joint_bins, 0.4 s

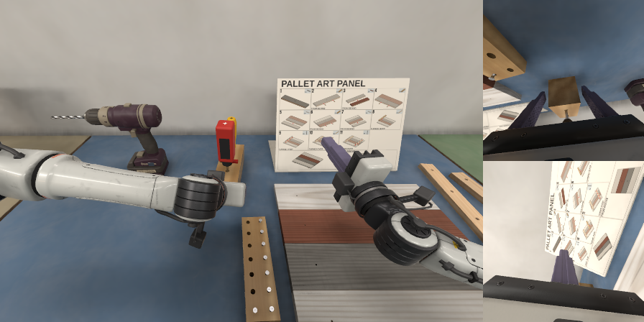R joints 38 62 -61 132 -28 -58 -1, 561 -221 176, 99 10 0, 0 0 -100, 0. L joints 88 26 -103 117 -145 79 -85, 527 46 43, 71 -8 -70, 12 99 0, 92. Torso joints 258. Base. Head 0 40. Camera 155 0 456, 77 0 -64, 0 -100 0

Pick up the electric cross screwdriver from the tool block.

128 128 128 128 128 128 128 0 124 125 125 116 125 120 125 183 128 128 128 128 128 128
